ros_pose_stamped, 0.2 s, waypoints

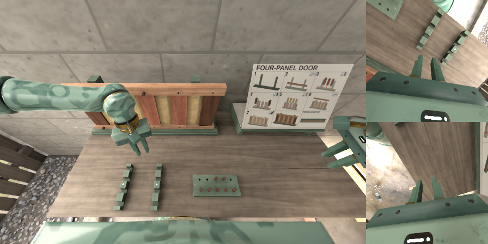R 286 -438 248, 0 0 -100, 98 -19 0, 24. L 350 151 175, -23 -13 -96, -34 94 -4, 21. Base. Head 0 51. Camera 143 0 605, 62 0 -78, 0 -100 0
right_pose: {position: {x: 0.2857, y: -0.4377, z: 0.2478}, orientation: {x: -0.770, y: -0.637, z: -0.002, w: 0.000}}
right_gripper: {position: 0.0240}
left_pose: {position: {x: 0.3497, y: 0.1506, z: 0.1748}, orientation: {x: 0.170, y: -0.976, z: 0.044, w: 0.126}}
left_gripper: {position: 0.0210}
base: {forward: 0.0000, left: 0.0000, turn_left: 0.000}
head: {pan: -0.001, tilt: 0.898}

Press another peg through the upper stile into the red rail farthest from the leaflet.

right_pose: {position: {x: 0.2856, y: -0.4377, z: 0.2478}, orientation: {x: -0.771, y: -0.637, z: -0.002, w: 0.001}}
left_pose: {position: {x: 0.3265, y: 0.1016, z: 0.1578}, orientation: {x: 0.202, y: -0.956, z: 0.074, w: 0.199}}
head: {pan: -0.004, tilt: 0.896}
